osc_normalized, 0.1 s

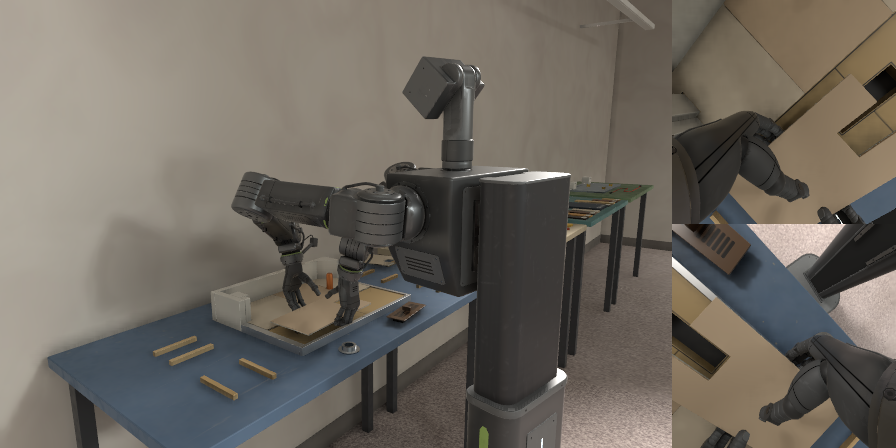R 381 72 59, 77 16 -62, -61 -9 -79, 61, tips 13 3 105, 17 76 105, 3 77 106, -10 77 102, -23 78 91. L 469 88 58, -78 -13 -61, -60 -13 79, 62, tips 13 -2 105, 18 -76 105, 3 -77 105, -11 -77 102, -23 -78 91. Base. Camera -575 835 527, 76 -62 -19, -63 -78 -2

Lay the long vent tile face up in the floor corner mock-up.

[0.000, -0.003, 0.000, 0.000, 0.000, 0.000, -0.51, 0.000, 0.000, 0.000, 0.000, 0.000, 0.000, 0.000, 0.000, 0.000, 0.000, 0.000, 0.000, 0.000, 0.000, 0.000, 0.000, -0.004, 0.002, 0.000, 0.000, 0.000, -0.52, 0.000, 0.000, 0.000, 0.000, 0.000, 0.000, 0.000, 0.000, 0.000, 0.006, -0.005, 0.000, 0.000, 0.000, 0.000, 0.000, 0.000, 0.000]
